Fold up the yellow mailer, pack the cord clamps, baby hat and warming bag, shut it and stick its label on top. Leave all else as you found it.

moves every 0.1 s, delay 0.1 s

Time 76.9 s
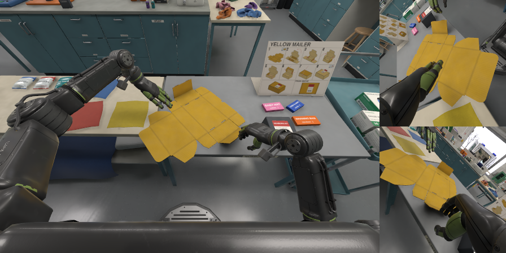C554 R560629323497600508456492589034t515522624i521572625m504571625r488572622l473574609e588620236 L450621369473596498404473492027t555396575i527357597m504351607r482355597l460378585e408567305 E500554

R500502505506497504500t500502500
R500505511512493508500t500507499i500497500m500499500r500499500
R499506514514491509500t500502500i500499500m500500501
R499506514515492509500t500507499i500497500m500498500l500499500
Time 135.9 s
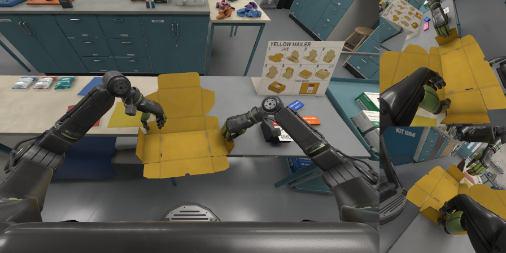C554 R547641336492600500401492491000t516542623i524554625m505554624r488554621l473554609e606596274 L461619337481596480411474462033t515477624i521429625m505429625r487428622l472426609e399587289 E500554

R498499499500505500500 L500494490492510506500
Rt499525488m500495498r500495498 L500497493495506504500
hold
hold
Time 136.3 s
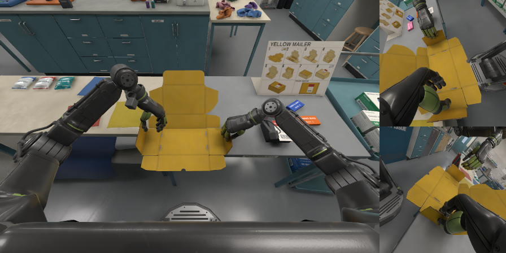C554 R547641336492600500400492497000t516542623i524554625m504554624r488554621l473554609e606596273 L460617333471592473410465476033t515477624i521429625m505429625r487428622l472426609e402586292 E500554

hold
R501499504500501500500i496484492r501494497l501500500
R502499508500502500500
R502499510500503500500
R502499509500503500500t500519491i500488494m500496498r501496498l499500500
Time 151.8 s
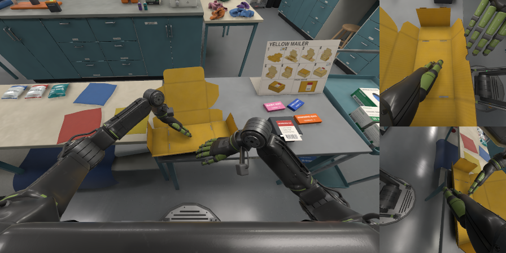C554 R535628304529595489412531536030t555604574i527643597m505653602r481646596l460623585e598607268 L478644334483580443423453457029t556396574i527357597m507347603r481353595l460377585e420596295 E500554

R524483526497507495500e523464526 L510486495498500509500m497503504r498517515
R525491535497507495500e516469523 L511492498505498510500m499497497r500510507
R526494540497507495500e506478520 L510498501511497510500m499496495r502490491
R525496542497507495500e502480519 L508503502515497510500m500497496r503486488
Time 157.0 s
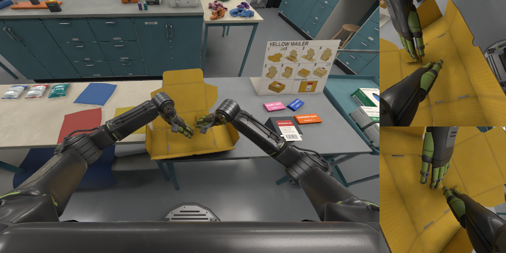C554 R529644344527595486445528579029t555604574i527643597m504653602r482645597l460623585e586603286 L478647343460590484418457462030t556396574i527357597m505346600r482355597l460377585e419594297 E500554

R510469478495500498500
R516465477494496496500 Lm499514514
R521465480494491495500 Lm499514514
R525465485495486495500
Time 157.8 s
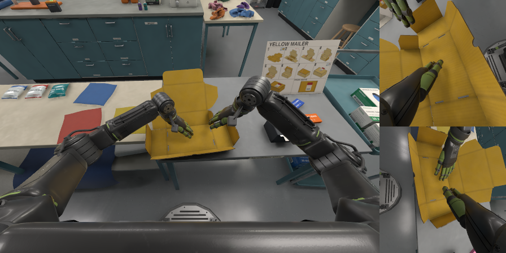C554 R547616331542589484428544554030t555604574i527643597m505654602r482645597l460623585e601588288 L478647343460590484418457462029t556396574i527357597m504346602r482355597l460377585e418594297 E500554

R524485487496482497500e524475494 Lm499513513
R521497486497482498500e523481488 Lm499514513
R519504487498483499500m500500499e521487484
R517508486499483499500
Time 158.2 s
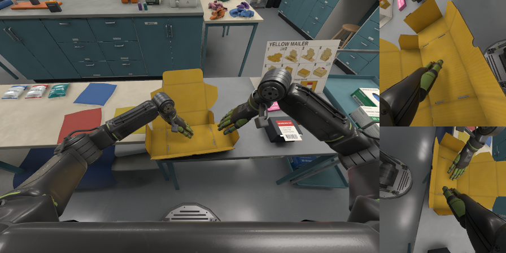C553 R557613325548587492418548532030t555604574i527643597m505653602r482645597l460623585e611579283 L478647343460590484418457462029t556396574i527357597m504347603r482355597l460377585e418594297 E500554

R517508486499483499500 Lm500513512
R517508486499483499500
R517508487499483499500
R517508487499483500500m500500501
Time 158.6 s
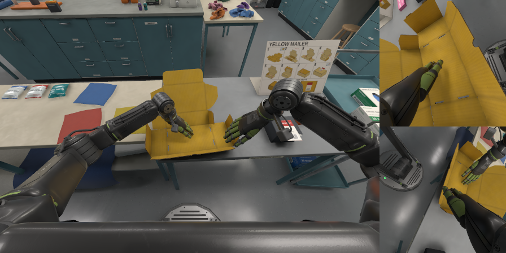C553 R564617320550587504413549509030t555604574i527643597m505653601r482645597l460623585e618577275 L478647343460590484418457462029t556396574i527357597m504347602r482355597l460377585e418594297 E500554

R517508486499483500500
R517508486499483499500
R516508487499484499500
R510505492499490499500m500500499
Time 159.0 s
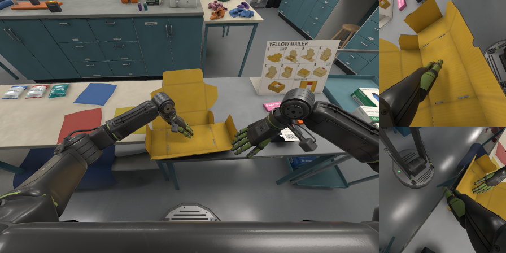C553 R572620315548587515414550486030t555604574i527643597m505654602r482645597l460623585e623574267 L478647343460590484418457462029t556396574i527357597m504347602r482355597l460377585e418594297 E500554

Lm499513512
Rm500500499
R498499500500500500500
R498502500500500499500 Lm500513512
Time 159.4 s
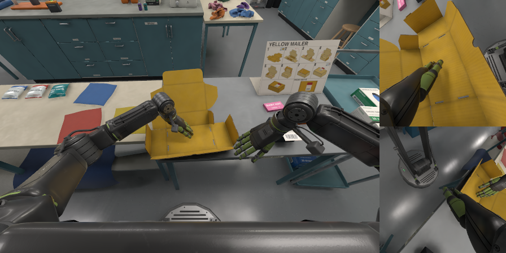C553 R572621314548586516415550483030t555604574i527643597m505653601r482645597l460623585e624573266 L478647343460590484418457462029t556396574i527357597m504347602r482355597l460377585e418594297 E500554

R492515498501500492500
R485529499502500486500
R483529506502500486500
R486522516502500489500
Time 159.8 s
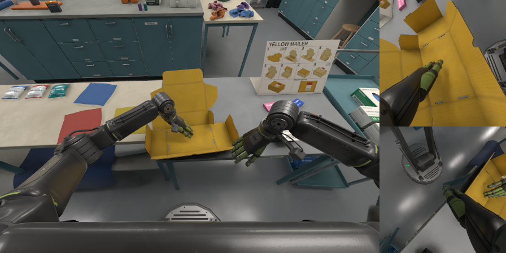C553 R568630315560578518424563484030t555604574i527643597m505653601r482645597l460623585e617581272 L478647343460590484418457462029t556396574i527357597m504347602r482355597l460377585e418594297 E500554

R490513527501500494500
R492507534r500499501
R492504538501500500500r498499501
R490504539r498499501
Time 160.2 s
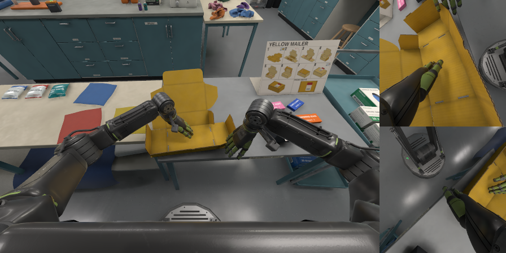C553 R565634328564574518427567485030t555604574i527643597m505653601r484644598l460623585e608586282 L478647343460590484418457462029t556396574i527357597m504347602r482355597l460377585e418594297 E500554

R487502538r498499501
R484499535r497499501
R481494526r495501499 Lm501513513
R479490514r490503497 Lm504513513
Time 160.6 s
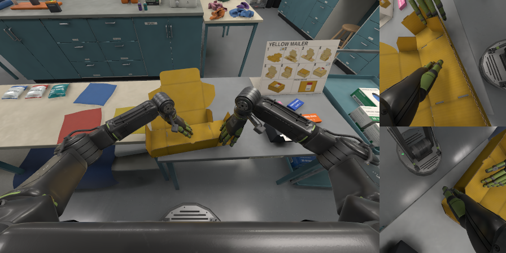C553 R560635341565574518428567483029t555604574i527643597m505652603r490639603l459624583e599586291 L477647343460590484419457461029t556396574i527357597m498347601r482355597l460377585e418594297 E500554

R476486502m499500501r489505496 Lm508513513
R474486492r489505495
R472492487m496504496r491507492l502496505 Lm511511511
R471498485501502503500m495507492r491508490l503495506 Lm512509509
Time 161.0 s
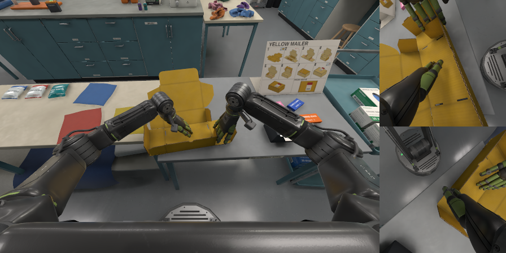C553 R552632340566573519429569483027t555604574i527643597m507648608r484637606l457627579e594587294 L477647343461591485419458460027t556396574i527357597m497351606r482355597l460377585e417594297 E500554

R472502485500504503500m495508491r492510489l504493509 Lm513508508
R477506484499506502500i499501499m496507491r498506493l502496505
R479510483498507502500m498504495r505500500l500501500 Lm510507507
R483509486498507502500i497506493m500504495l499502498 Lm511504504
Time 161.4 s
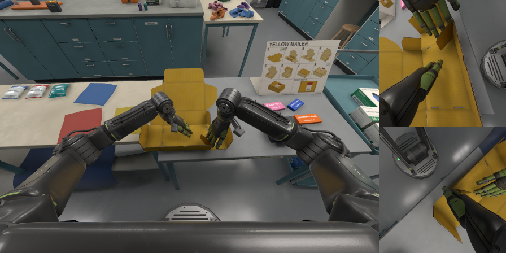C553 R544634334566574514427568488028t555604574i526639601m502654601r479647595l461622587e590590295 L477647343461591485419458460027t556396574i527357597m502352608r482355597l460377585e418594297 E500554

R500502503500501501500i499505495r504498502 Lm511503503
R519494520502494501500i500505495m502499501 Lm511502502
R533488524502494501500i501503496m502497503l500499501 Lm510502501
R538484519501496501500i501500500m502497503l500502497 Lm510505503
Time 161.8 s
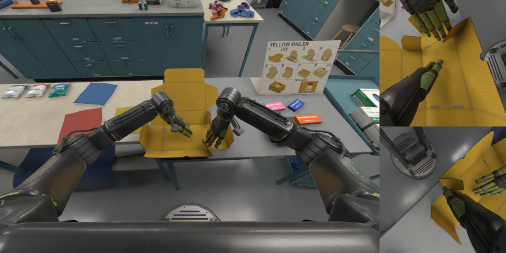C554 R549633339565574517427567486031t555604574i526645595m503654600r482645597l461620589e593588294 L477647343461591484419458460028t556396574i527357597m504349606r482355597l460377585e418594296 E500554

R532476512i501499501 Lm510504503
R523467506 Lm510503501
R513460502l499503496e511477505 Lm510502500
R507460500e511468508 Lm510501498
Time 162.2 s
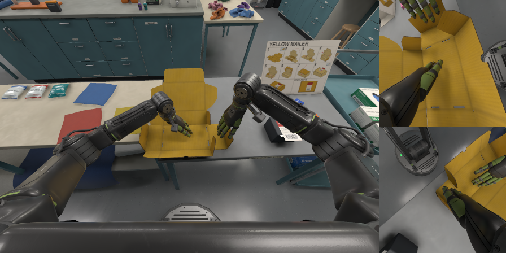C554 R559620343564575518427566485030t555604574i526644596m504653602r482645597l461620589e600580294 L477647343461591484419458459027t556396574i527357597m504351608r482355597l460377585e418594297 E500554

R503474500e507477506
R502490499e503491502 Lm510502498
Re500499501 Lm510502500
hold
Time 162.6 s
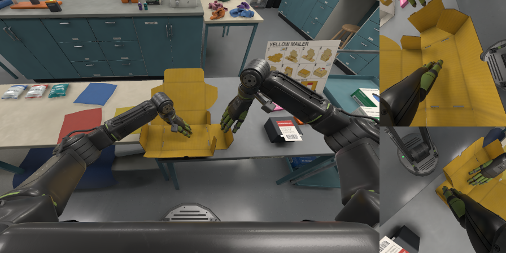C554 R560613343564574518427567485030t555604574i526644596m504653602r482645597l461621588e602574296 L477647343460590484419457460028t556396574i527357597m505348601r482355597l460377585e418594296 E500554

R499500500500501500500 L502507493m510499499
R488501499500508502500e495495506 L504493495m508505505
R477502497500515504500e489495510 L506477497m507506507
R472501496500518504500 L496462496m505505506
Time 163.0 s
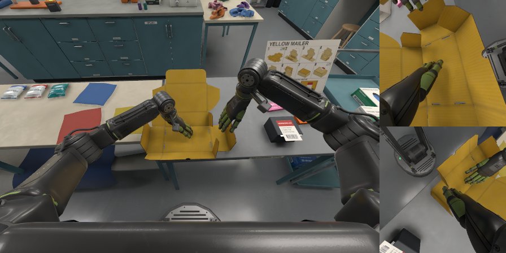C554 R555614342564576511424565493030t555604574i527644596m504653602r482645597l461621588e599573297 L478644342457588481420453463027t556396574i527357597m514350603r482355597l460377585e420592298 E500554

R471501495500518504500 L481456492498500503500m494498500
R470502495499518505500 L465460490499496502500i500500501m494498500
R469502495499519505500 L457464491499492501500i500499500m491497498
R470503496500519505500 L453468493499489500500
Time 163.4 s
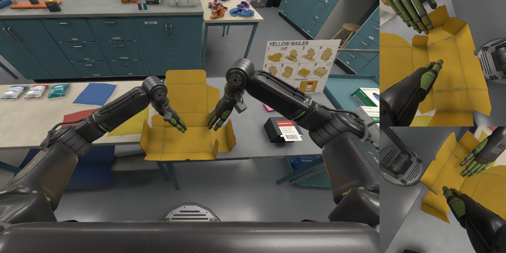C554 R542615340559580493421560514030t555604574i527644596m504653602r482645597l461621588e592576301 L466627338456587477423451459029t556396574i527356597m507348603r482355597l460377585e409586297 E500554

R470505497500518505500 L453471495499488500500
R469511498500518504500 L456479499499490501500i500499498e471485488
R467517500500519504500l500499501 L459487504499492501500
R465523501501519504500l500502497 L463495510499494501500
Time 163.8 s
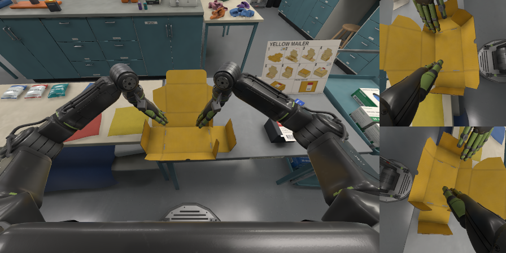C554 R528620339550584478425555536030t555604574i527644596m504653602r482645597l461620589e584581303 L447617338460587470431450448029t556396574i527357598m504347602r482355597l460377585e397580291 E500554

R465526502501518504500 L466502515499496502500i500499498
R465529502501518504500 L467506517499497502500i500499498
R468530503502516503500 L469506516499498502500i500498497
R480535502502510502500 L481503509i500498497
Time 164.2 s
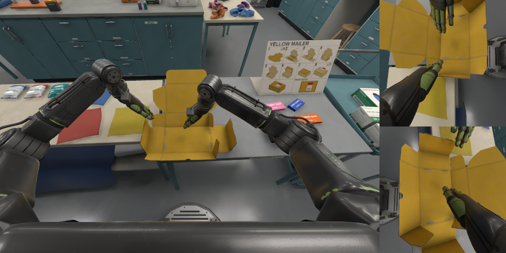C554 R513633340539586467435551556030t555604574i527644596m504653602r482645597l461621588e573588303 L432619345460585466434447446028t556396574i527359600m504347602r482355597l460377585e393577289 E500554

R493537502501502502500 L494500502
R504527503501493501500
R509514506501488500500l499502497
R511508508501485500500
